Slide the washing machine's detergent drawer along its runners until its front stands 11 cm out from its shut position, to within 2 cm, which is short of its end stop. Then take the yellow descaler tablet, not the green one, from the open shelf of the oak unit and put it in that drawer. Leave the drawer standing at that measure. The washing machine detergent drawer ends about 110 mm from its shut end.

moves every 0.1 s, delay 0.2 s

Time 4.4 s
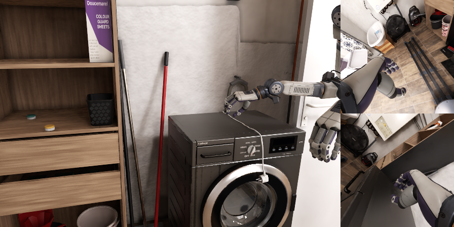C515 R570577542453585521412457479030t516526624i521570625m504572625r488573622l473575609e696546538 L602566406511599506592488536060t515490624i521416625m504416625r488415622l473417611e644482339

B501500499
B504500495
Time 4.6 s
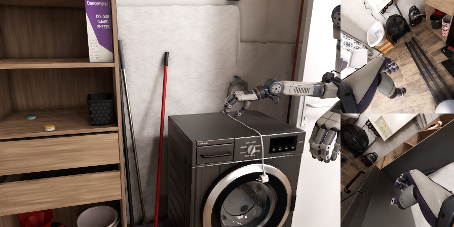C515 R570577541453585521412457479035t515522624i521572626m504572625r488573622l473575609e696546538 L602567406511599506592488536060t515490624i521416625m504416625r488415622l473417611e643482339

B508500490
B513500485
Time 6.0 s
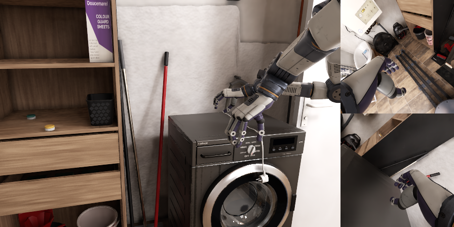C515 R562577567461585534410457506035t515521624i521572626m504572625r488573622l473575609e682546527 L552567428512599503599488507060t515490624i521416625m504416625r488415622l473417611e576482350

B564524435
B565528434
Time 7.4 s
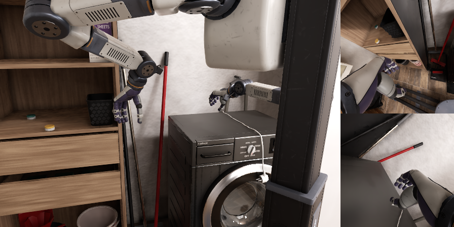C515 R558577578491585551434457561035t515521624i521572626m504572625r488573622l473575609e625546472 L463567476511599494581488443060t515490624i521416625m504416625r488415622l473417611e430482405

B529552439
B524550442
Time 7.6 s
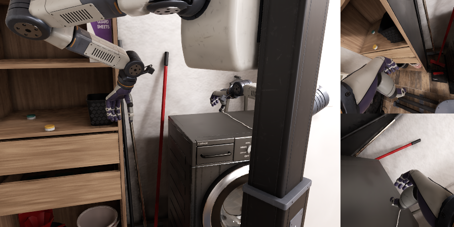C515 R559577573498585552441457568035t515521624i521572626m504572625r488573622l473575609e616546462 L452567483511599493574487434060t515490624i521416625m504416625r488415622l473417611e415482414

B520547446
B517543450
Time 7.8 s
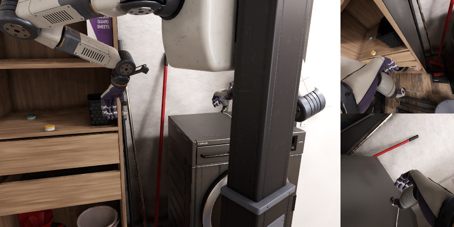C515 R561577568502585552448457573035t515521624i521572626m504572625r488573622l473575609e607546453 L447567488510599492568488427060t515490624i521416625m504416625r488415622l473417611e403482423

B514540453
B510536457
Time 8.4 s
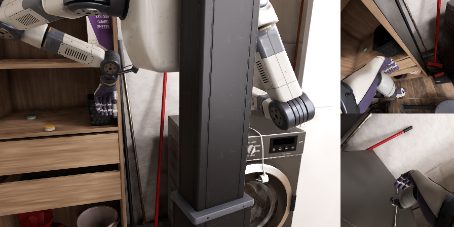C515 R566577553512585551463457582035t515521624i521572626m504572625r488573622l473575609e587546430 L438567498508599491552488416060t515490624i521416625m504416625r488415622l473417611e381482444

B503516480
B502511485
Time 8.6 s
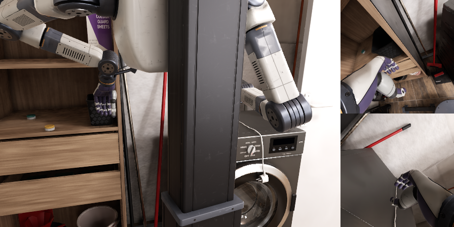C515 R567577550515585550467457584035t515521624i521572626m504572625r488573622l473575609e583546426 L437567499508599490548488413060t515490624i521416625m504416625r488415622l473417611e377482448

B501507490
B500504495
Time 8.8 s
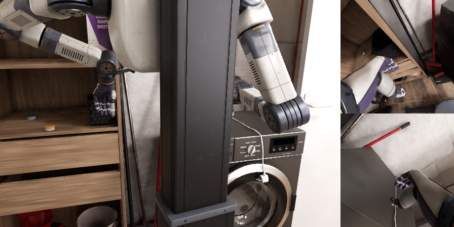C515 R568577547516585550469457585035t515521624i521572626m504572625r488573622l473575609e579546423 L436567500507599490546488412060t515490624i521416625m504416625r488415622l473417611e375482452

hold
hold
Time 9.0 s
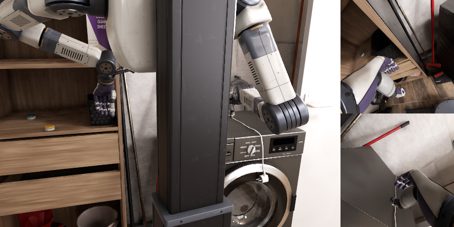C515 R568577546516585549470457585035t515521624i521572626m504572625r488573622l473575609e578546421 L436567501507599490545488412060t515490624i521416625m504416625r488415622l473417611e374482453

hold
hold
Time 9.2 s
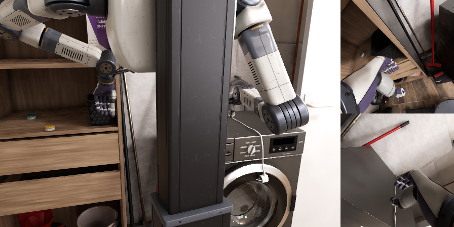C515 R569577546517585549470457585035t515521624i521572626m504572625r488573622l473575609e578546420 L437566501507599490545488412060t515490624i521416625m504416625r488415622l473417611e374482453

R500503490501499501500
R501507478503499503500
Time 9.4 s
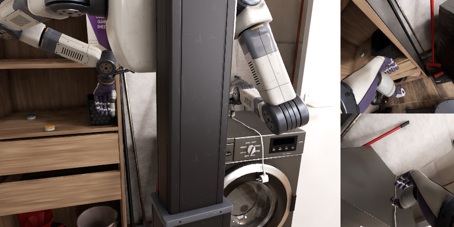C515 R569577546517585549470457585035t515521624i521572626m504572625r488573622l473575609e578546420 L437567501507599490545488412060t515490624i521416625m504416625r488415622l473417611e374482453

R501512463506498505500
R500516454509497507500
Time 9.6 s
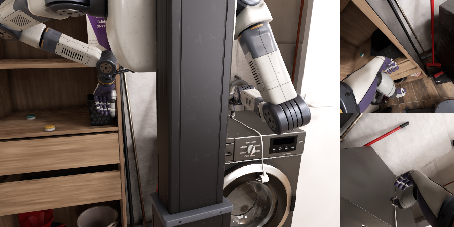C515 R568578544515585550470456585035t515521624i521572626m504572625r488573622l473575609e578545419 L437567501507599490545488412060t515490624i521416625m504416625r488415622l473417611e374482453

R499521448510496509500
R498524447511496510500
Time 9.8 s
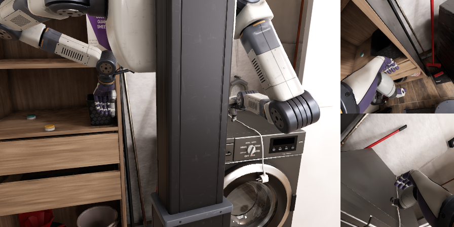C515 R568580536511583554471451582035t515521624i521572626m504572625r488573622l473575609e580542412 L437567501507599490545488412060t515490624i521416625m504416625r488415622l473417611e374482453

R495527448513496510500
R493530450514496511500
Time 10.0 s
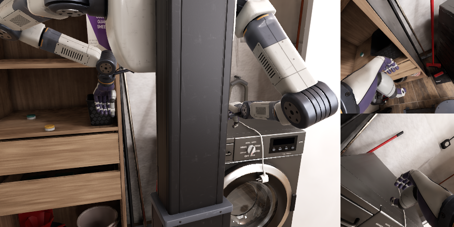C515 R568585526505580560472443577035t515521624i521572626m504572625r488573622l473575609e584535403 L437566501507599490545488412060t515490624i521416625m504416625r488415622l473417611e374482453

R490533453516496511500
R487535459516496511500
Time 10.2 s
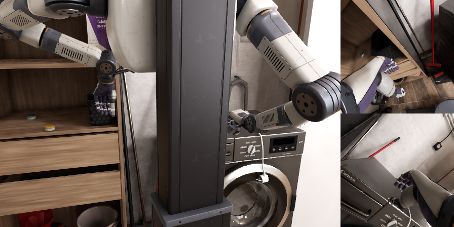C515 R567590515498574568474434571035t515521624i521572626m504572625r488573622l473575609e588529398 L437566501507599490545488412060t515490624i521416625m504416625r488415622l473417611e374482453

R484536466517496511500
R482536474516496511500
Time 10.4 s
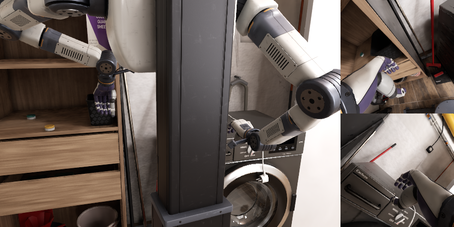C515 R564596506490565575478425562035t515521624i521572626m504572625r488573622l473575609e590527397 L437566501507599490545488412060t515490624i521416625m504416625r488415622l473417611e374482453

R480535488514497510500
R480534503512497508500
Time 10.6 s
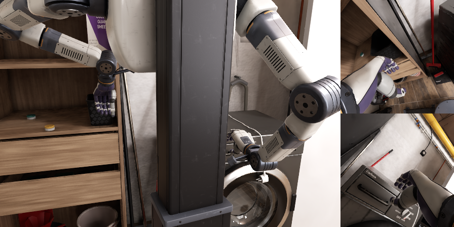C515 R561603500484555582483417552035t515521624i521572626m504572625r488573622l473575609e587531400 L437566501507599490545488412060t515490624i521416625m504416625r488415622l473417611e374482453

R483527519508498504500
R487520528t500506500i500494500m500495500r500495500l500496500
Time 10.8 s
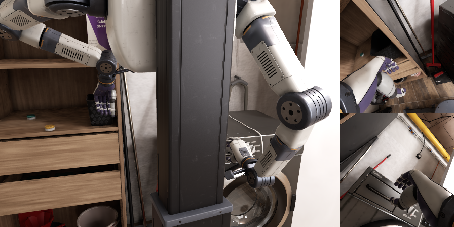C515 R557609497479546586488411544035t515521624i521572626m504572625r488573622l473575609e582538406 L437566501507599490545488412060t515490624i521416625m504416625r488415622l473417611e374482453

R491514529
R494511524499500500500t500506500i500494500m500495500r500495500l500496500
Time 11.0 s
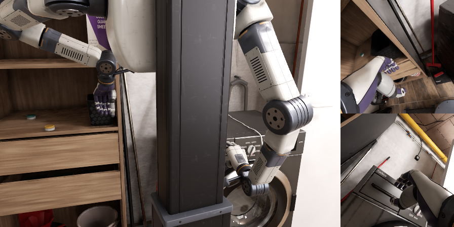C515 R554614501477540588489409539035t515521624i521572626m504572625r488573622l473574609e577544415 L437567501507599490545488412060t515490624i521416625m504416625r488415622l473417611e374482453

R495509520t500505500i500494500m500495500r500495500l500495500
R495507517t500504500i500494500m500495500r500495500
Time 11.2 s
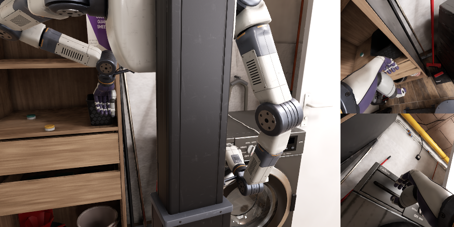C515 R552617507477540588489409539026t515526625i521567626m504568625r488569622l473571609e574547421 L437567501507599490545488412060t515490624i521416625m504416625r488415622l473417611e374482453

R497505512t500504500i500494500m500495500r500494500l500495500
R499502505t500504500i500494500m500495500r500494500l500495500
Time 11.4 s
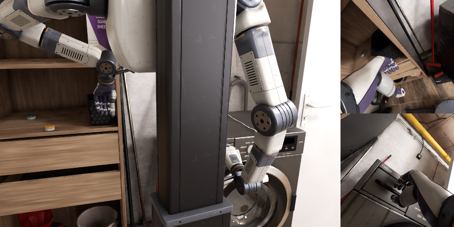C515 R551619511476541588489409539020t515529625i521564626m504565626r488566622l473568609e573549425 L437566501507599490545488412060t515490624i521416625m504416625r488415622l473417611e374482453

Rt500505500i500494500m500495500r500494500l500495500
Rt500505500i500493500m500494500r500494500l500495500
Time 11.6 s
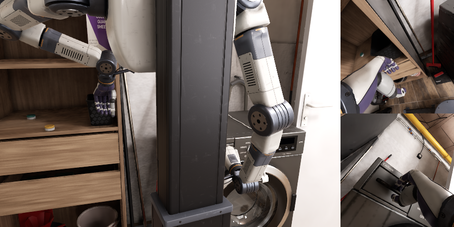C515 R551620513476541588489409539015t515531625i521560626m504562626r488562622l473566609e571550428 L437567501507599490545488412060t515490624i521416625m504416625r488415622l473417611e374482453

Rt500505500i500498499m500494500r500497500l500494500
Rt500501500i500497499m500499500l500493500
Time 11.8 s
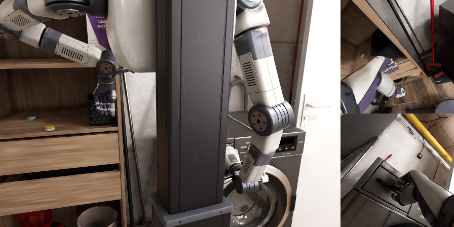C515 R551619513476541588489409539009t515534625i521557626m504559626r487559622l473562609e571550428 L437567501507599490545488412060t515490624i521416625m504416625r488415622l473417611e374482453

Rt501513495i499490496m500497498r500496498l500492500
Rt502525489i499483494m500494496r501495498
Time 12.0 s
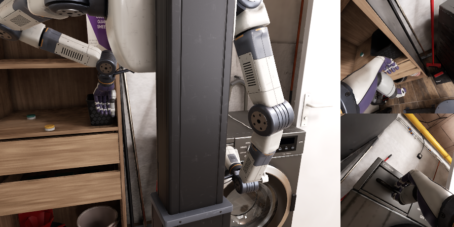C515 R551619513476541588489409539007t515535625i521557626m504557626r487558623l473559610e571550428 L437566501507599490545488412060t515490624i521416625m504416625r488415622l473417611e374482453

Rt504533483i498478491m501490495r501493497
R501501494r501494498l501497499
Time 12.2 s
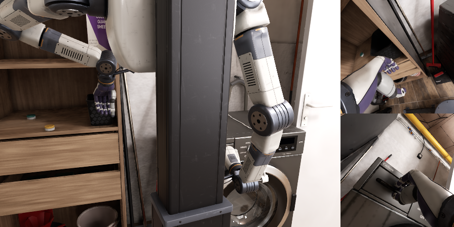C515 R551619513477541588489409540004t516537624i521556626m504557626r487558622l472554610e571550428 L436567501507599490545488412060t515490624i521416625m504416625r488415622l473417611e374482453

R503501486t504532484
R506500476
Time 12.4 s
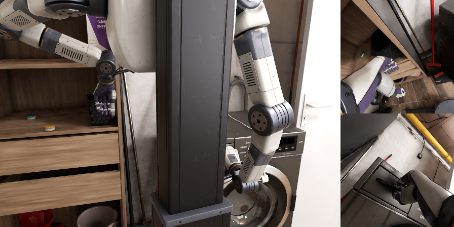C515 R551619513477541588489409539002t516538624i522554626m504556625r488557622l473553610e571550428 L437567501507599490545488412060t515490624i521416625m504416625r488415622l473417611e374482453

R507500471
R508500469
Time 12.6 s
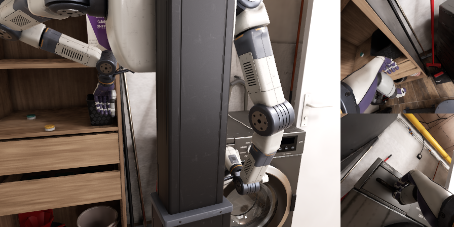C515 R552619510477541588489409539002t516538624i522554626m505556625r488557622l473553610e572550427 L437567501507599490545488412060t515490624i521416625m504416625r488415622l473417611e374482453

R507501470
R508501469
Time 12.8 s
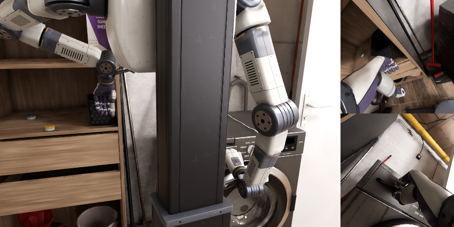C515 R553619504477541588489409539002t516537624i522554626m505555625r488557622l473553610e573549424 L437567501507599490545488412060t515490624i521416625m504416625r488415622l473417611e374482453

R508500469
R507500470
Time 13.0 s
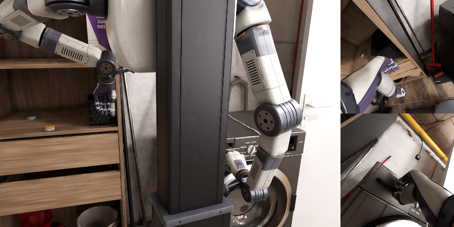C515 R555619499477541588489409539002t516538624i522554626m505555625r488557622l473553610e573548421 L437567501507599490545488412060t515490624i521416625m504416625r488415622l473417611e374482453

R506500475
R504501482t502519493i498489496m500496498r500497499l501498499
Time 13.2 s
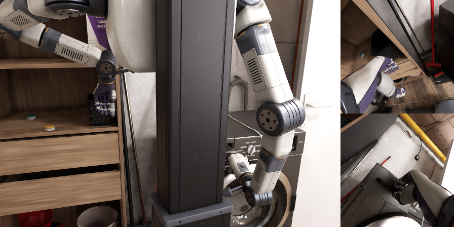C515 R556619492477541588489409540002t516537624i522554626m505555625r488557622l473553610e574547418 L436567501507599490545488412060t515490624i521416625m504416625r488415622l473417611e374482453

R502501490t500502500i500499500m500499500r500499500l500499500
R501500496t500498500i500502500m500502500r500502500l500502500
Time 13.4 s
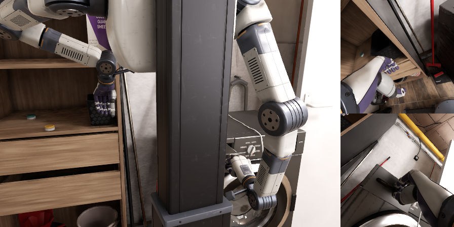C515 R557619488477541588489409539002t516537624i522554626m505555625r488557622l473553610e574546416 L437567501507599490545488412060t515490624i521416625m504416625r488415622l473417611e374482453

Rt500496500i500504500m500504500r500504500
Rt500492500i500511499m500508500r500507499l500515500
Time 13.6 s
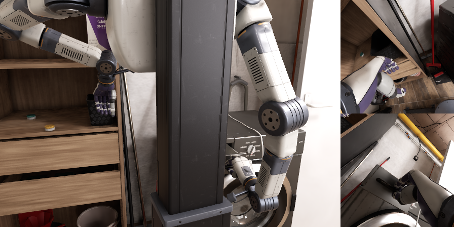C515 R558619486477541588489409539005t516536625i522556627m505556626r487558622l473553610e574545415 L437566501507599490545488412060t515490624i521416625m504416625r488415622l473417611e374482453

R500500500t500489500i500514499m500512500r500510499l500516500
Rt499493500i500511499m500507500r500507500l500512499
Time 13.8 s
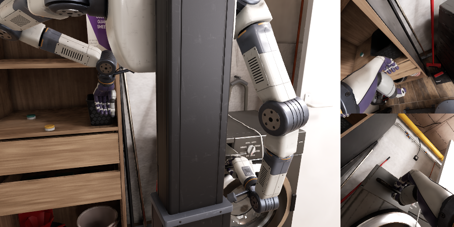C515 R558619486477541588489409540009t516534624i522558626m505559625r487560622l473555610e574545415 L437567501507599490545488412060t515490624i521416625m504416625r488415622l473417611e374482453

Ri499508500m499503500l500505499
hold
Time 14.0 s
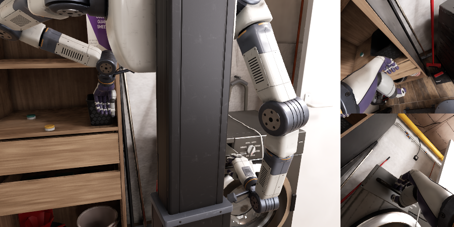C515 R558620486477541588489409540024t516527624i522566625m505566625r487566621l473567610e574545415 L437566501507599490545488412060t515490624i521416625m504416625r488415622l473417611e374482453

R500499498i498503500 L496501501501500500500
R502496492t500501500 L487502501503501501500
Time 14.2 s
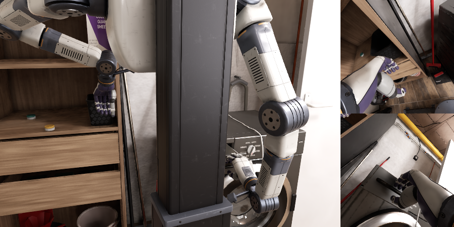C515 R558619486476541588489409540027t515526624i522568625m504568625r487568622l473570609e574545415 L437566501507599490545488412060t515490624i521416625m504416625r488415622l473417611e374482453

R504492485t500494500i499508500m500507500r500506500l500507500 L475503500505501501500
R505490478i501505500 L462505500507501502500
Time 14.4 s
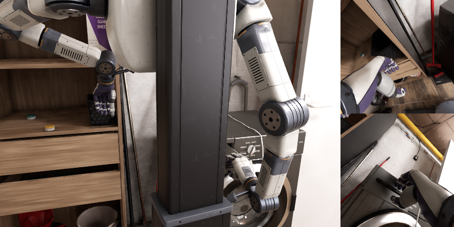C515 R558619485476541588489409540028t515526624i520570625m504567625r487568622l473570609e574545415 L436567501507599491545489411060t515490624i521416625m504416625r488415622l473417611e374482453

R506488475501500500500t500494500i501502500r500505500 L454506501509501503500e479496465
R507487474 L448507503511502504500e481498462
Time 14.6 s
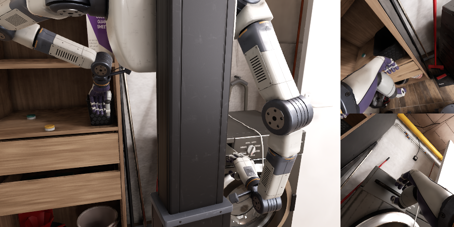C515 R559617482477541588489409540034t515523624i520574625m504571625r487571622l473574609e575544412 L430567501506600495544492411060t515490624i521416625m504416625r488415622l473417611e371482449

R508487478502499501500 L447506504511502504500e482498460
R507489483 L448507503511502504500e485500461
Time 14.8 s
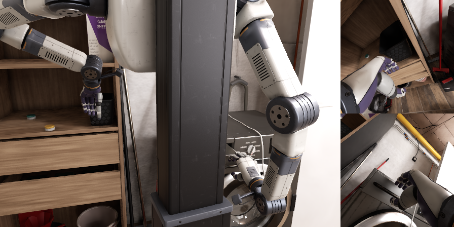C515 R560615477477541588489409539040t515520624i521575625m504574625r487574622l473577609e577541408 L420569502504600501543499410060t515490624i521416625m504416625r488415622l473417611e367482442

R505492488502499501500 L447507504511501505500e488501464
L448506504511501506500e491503467
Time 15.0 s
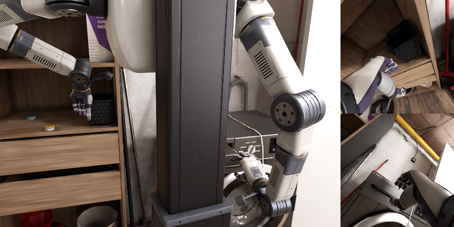C515 R562612472476539589490408538040t515519624i521574625m504574625r487574622l473577609e578539405 L409570503501600509542507409060t515490624i521416625m504416625r488415622l473417611e363481434

L447506504511500506500e493503470
L448506505511500506500
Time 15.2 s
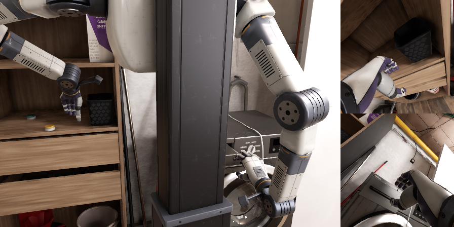C515 R563611470475538589490408537040t515519624i521574625m504574625r487574622l473577609e579538403 L399571504497599516541516410060t515490624i521416625m504416625r488415622l473417611e361481427

L450506505510500506500
L452506505510501507500
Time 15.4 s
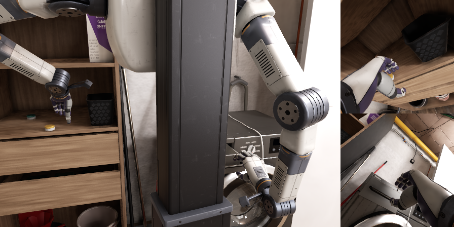C515 R563611470475538589490408537040t515519624i521574625m504574625r487574622l473577609e579538403 L388572505493597523540524411060t515490624i521416625m504416625r488415622l473417611e359482421

L461504504508500506500
L473503503506500504500
